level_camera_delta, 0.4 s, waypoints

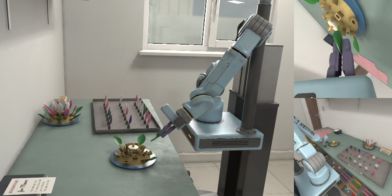R 78 417 1010, -74 65 -20, 68 72 -16, 3. Base. Camera 508, 1 27 96, 100 -4 0

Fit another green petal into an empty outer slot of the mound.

R528526488506494504497 B500500500
